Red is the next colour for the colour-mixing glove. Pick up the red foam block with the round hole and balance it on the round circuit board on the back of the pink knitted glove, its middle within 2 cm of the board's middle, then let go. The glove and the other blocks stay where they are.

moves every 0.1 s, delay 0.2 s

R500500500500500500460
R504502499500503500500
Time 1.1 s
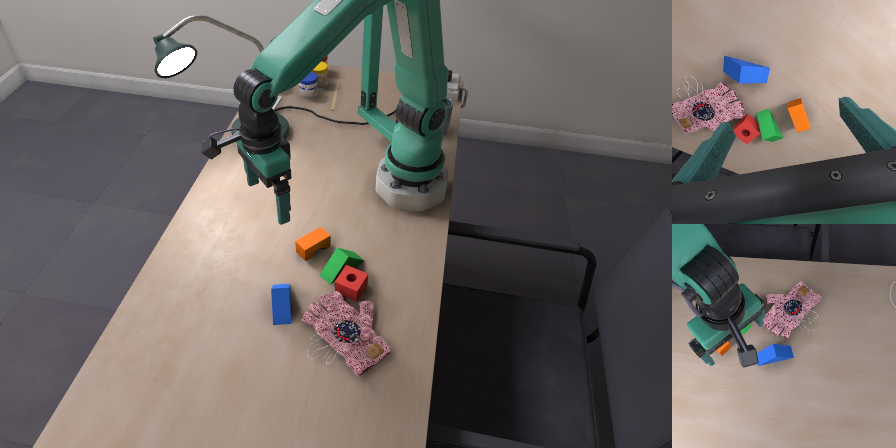C545 R473670435500600500447500585110

R509505498500509500500
R518511495500515500500
R528516492500521500500
R535521490500524500500
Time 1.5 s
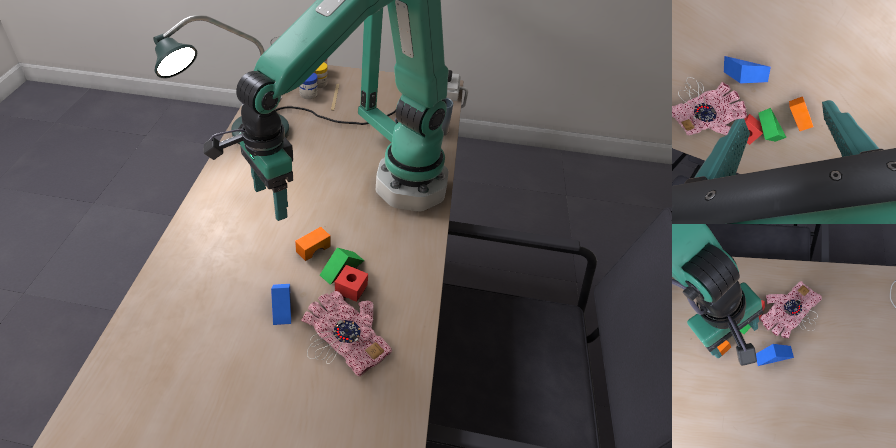C545 R475672435500600500453500589070

R539523489500525500500
R540525489500526500500
R540526489500526500500
R540526490500526500500
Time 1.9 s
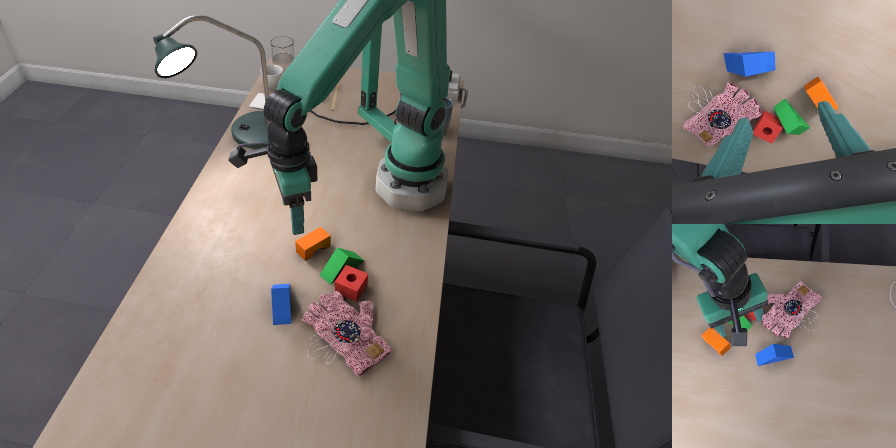C545 R487679431500600500480500598070

R539527490500525500500
R538528490500525500500
R536530490500526500500
R533532491500526500500
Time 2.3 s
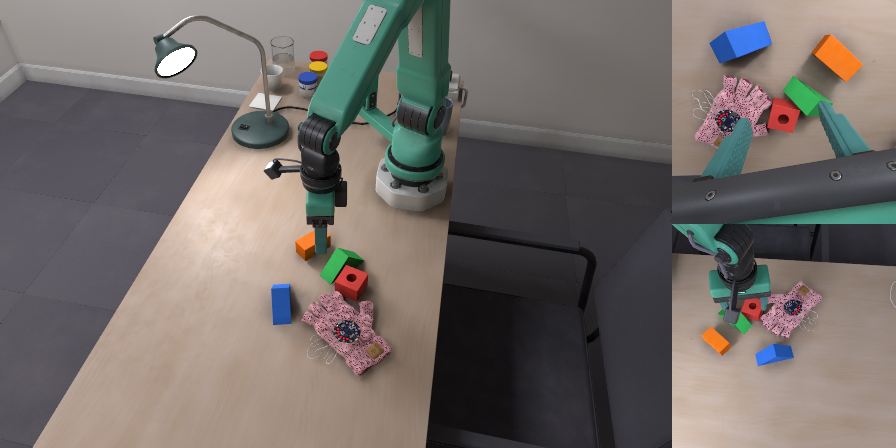C545 R502689427500600500513500599070

R529533492500526500500
R522530494500523500500
R514524497500519500500
R507516498500513500500
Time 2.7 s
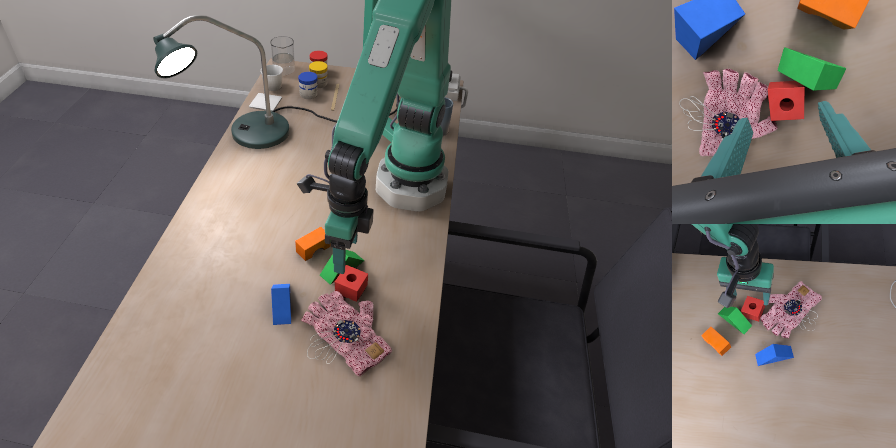C545 R510699425500600500538500593070

hold
hold
hold
hold
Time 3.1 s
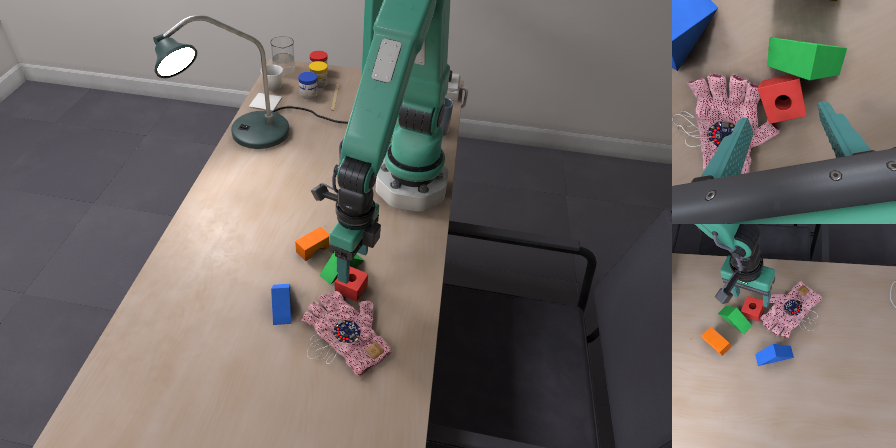C545 R512703424500600500548500588070

R499508500
R499517500
R499528501500499500500
R499533501
R499530501
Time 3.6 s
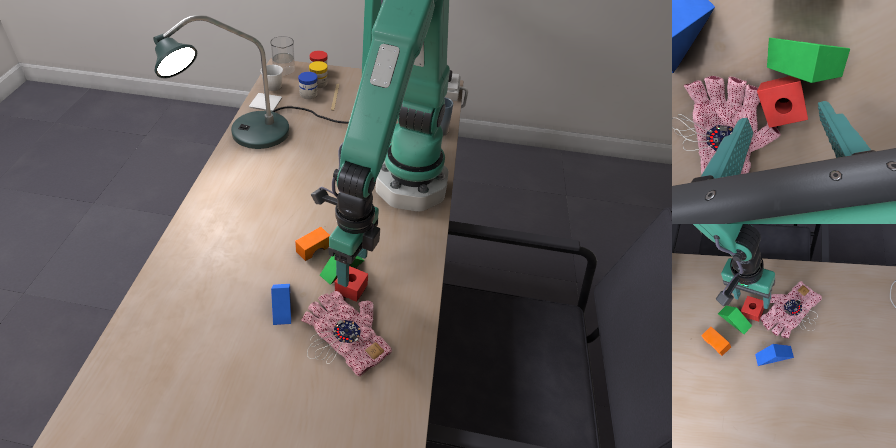C545 R512707424500600500548500588070

R500523500
R500513500
hold
hold
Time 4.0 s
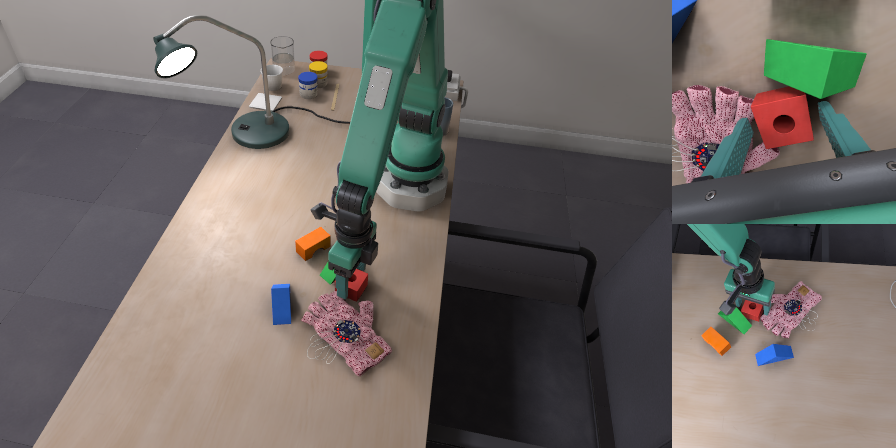C545 R512716424500600500547500588070

hold
R500500500500500500461
hold
hold
hold
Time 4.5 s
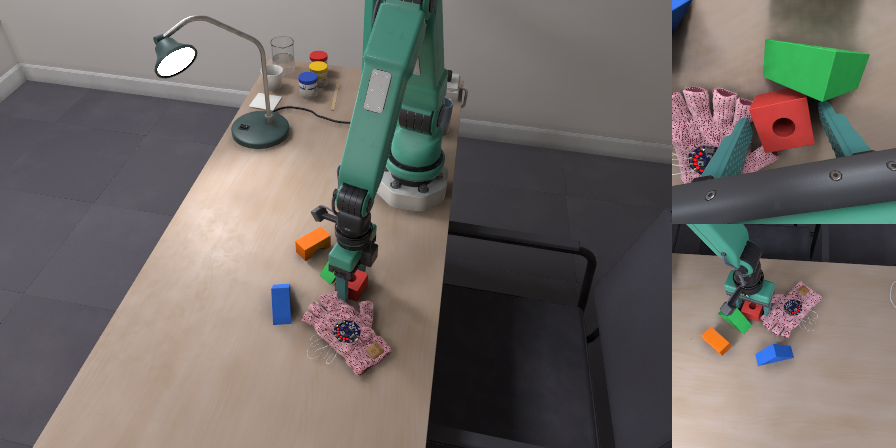C545 R512716424500600500547500588057

hold
hold
R500499500
R500494500
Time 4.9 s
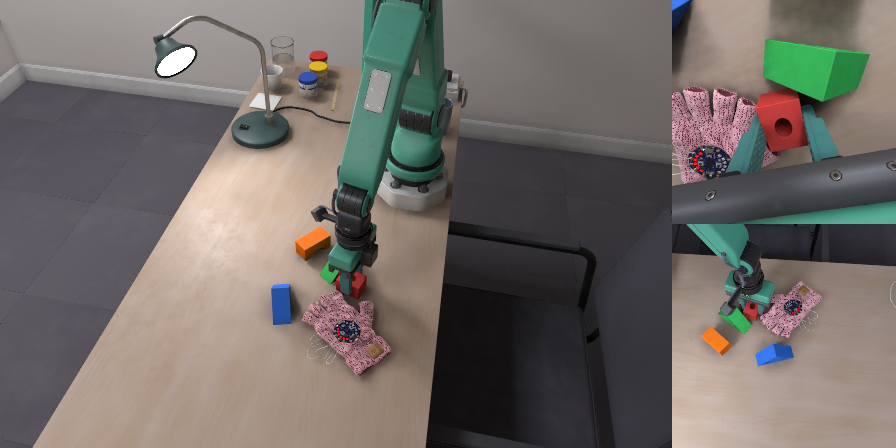C545 R512716424500600500547500588035

R500487499
R499476494
R499468486
R497469472
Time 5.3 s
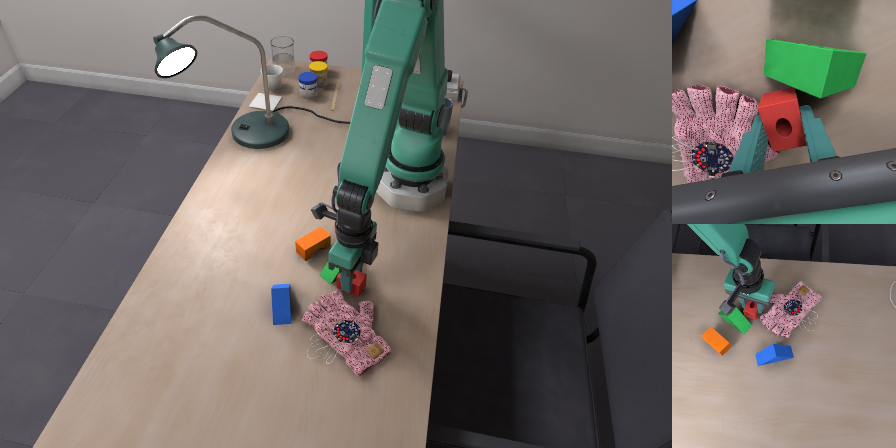C545 R511711423500600500547500588034

R496476460
R495486451
R494494448
R495503451
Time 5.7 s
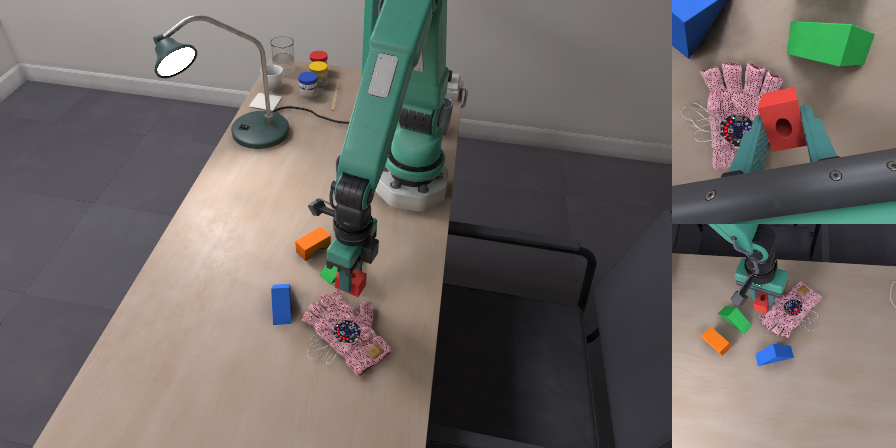C545 R510704413500600500547499588034

R495509458
R497512471
R498512483
R499509493
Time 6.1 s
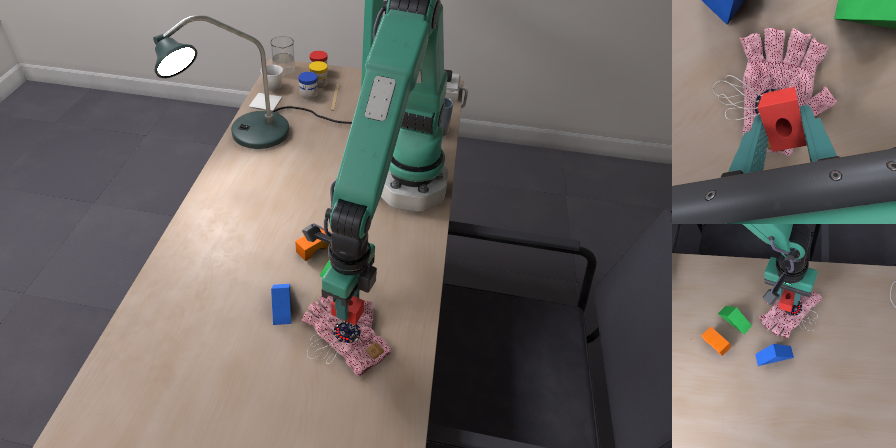C545 R509706398500600501547499588034

hold
hold
hold
R500504500
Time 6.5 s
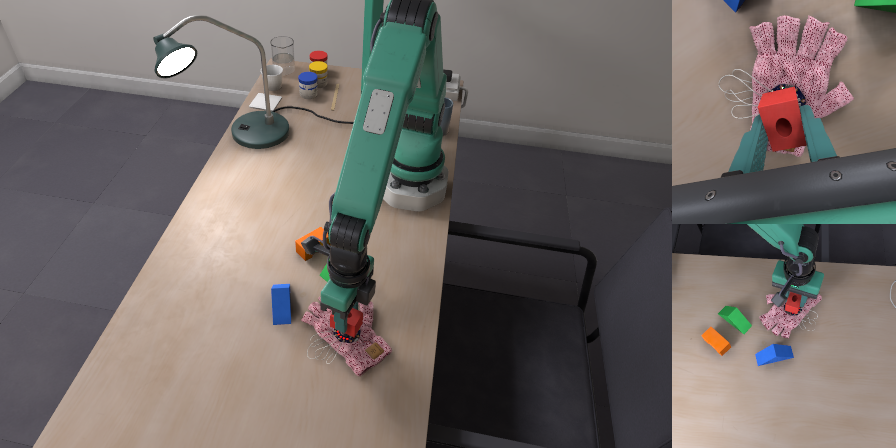C545 R508708396500600500547500588034

R501507500
R501509500
R501508500
R500506500
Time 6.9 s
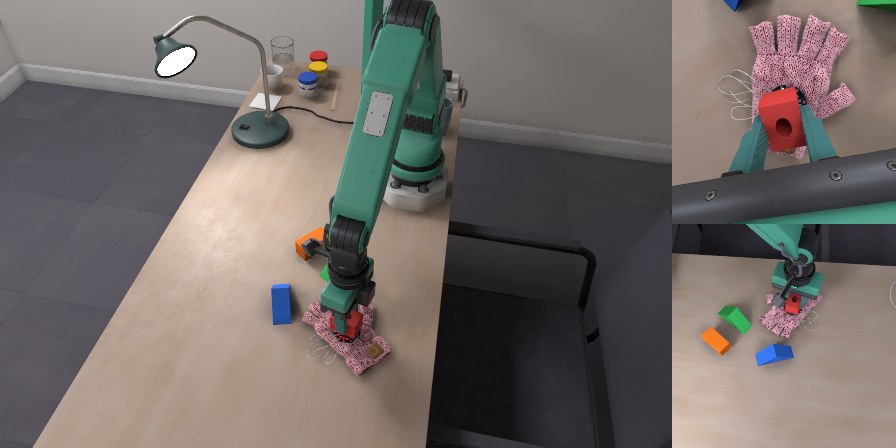C545 R508710396500600500547500588034

R500504500
hold
hold
hold
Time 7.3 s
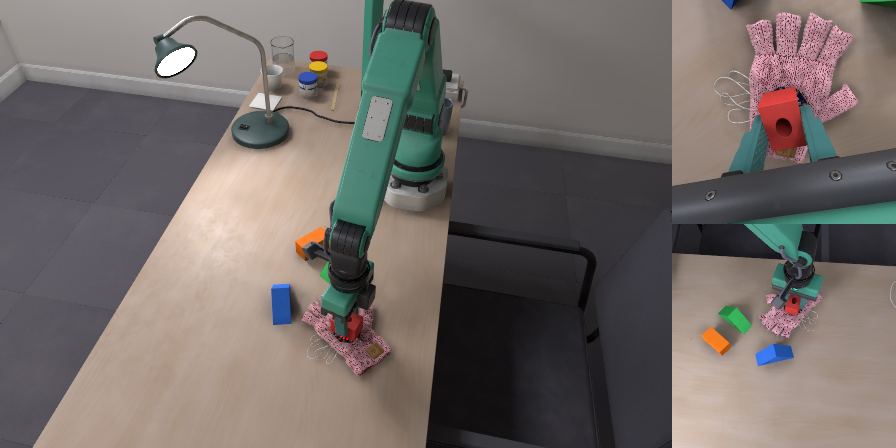C545 R509711396500600500547500588034

R500500500500500500537
hold
hold
hold
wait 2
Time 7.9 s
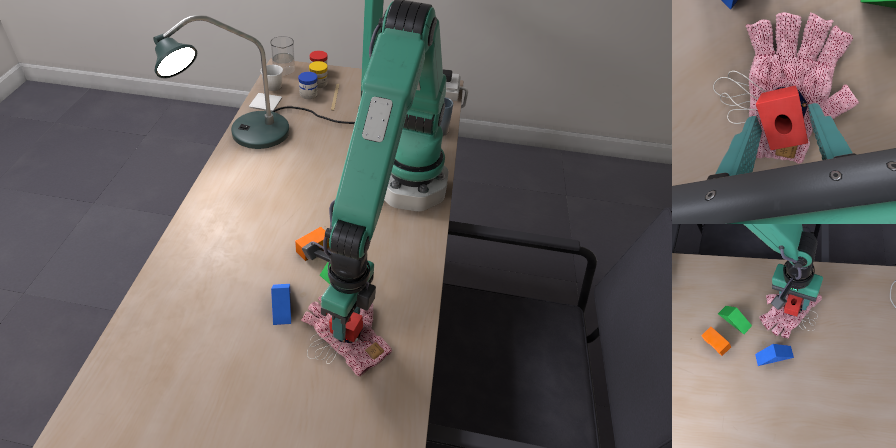C545 R509711396500600500547500588071

R500499500
R500494500
R500487500
R500473499
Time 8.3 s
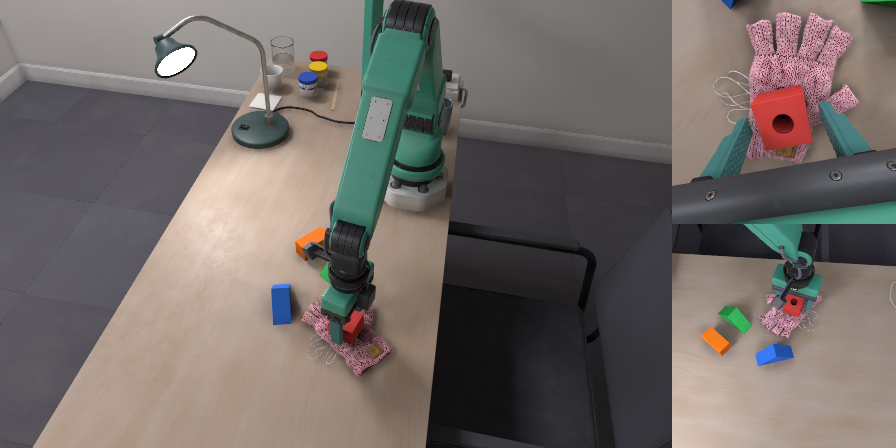C545 R509711396500600500547500588071

R500461499
R500451500
R500448500
R500455500
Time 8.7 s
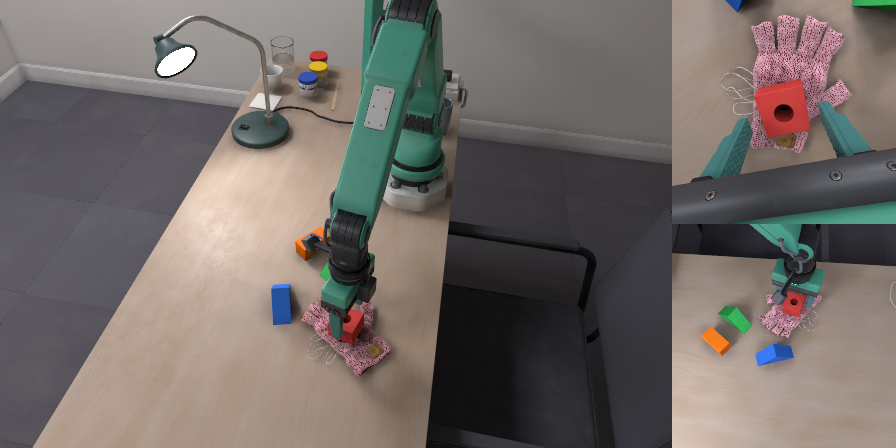C545 R509702396500600500547500588071

R500465500
R500480501
hold
hold
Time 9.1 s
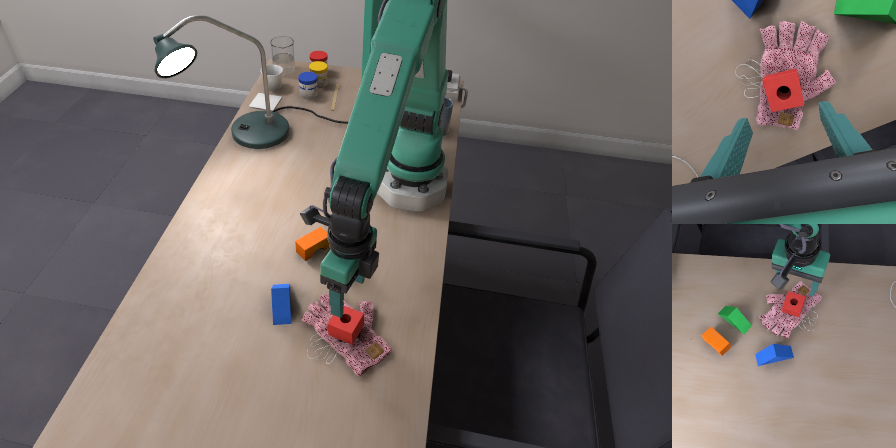C545 R509688396500600500547500588071

hold
hold
hold
hold
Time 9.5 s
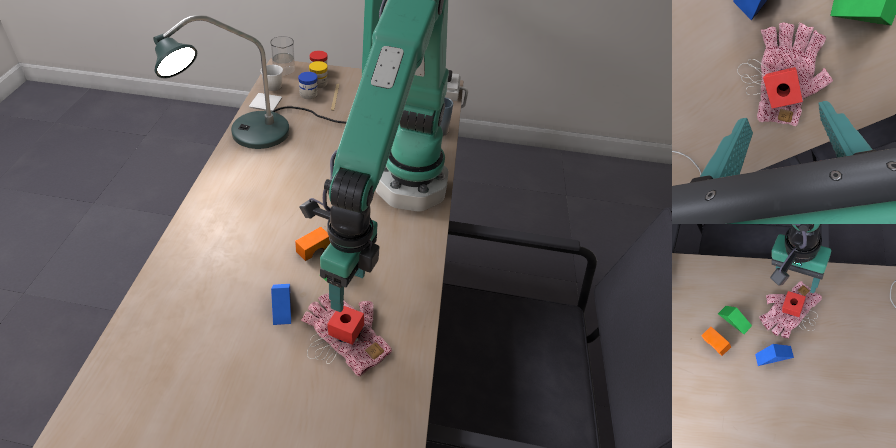C545 R509686396500600500547500588071

hold
hold
hold
hold
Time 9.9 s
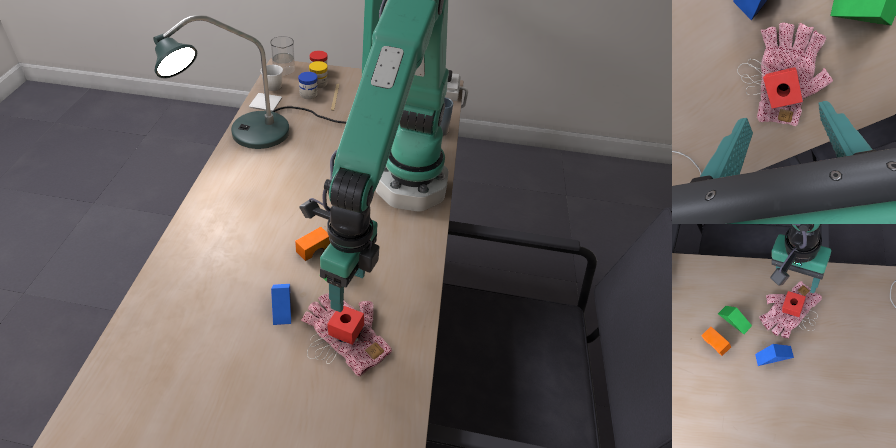C545 R509686396500600500547500588071

hold
hold
hold
hold
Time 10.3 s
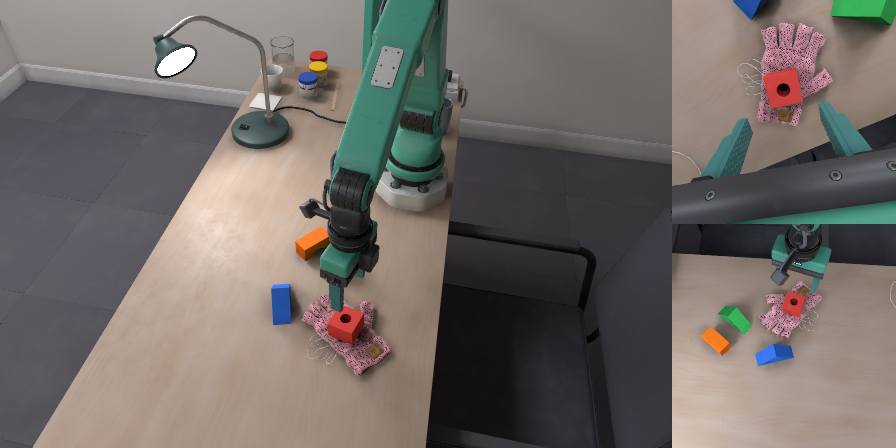C545 R509686396500600500547500588071

done
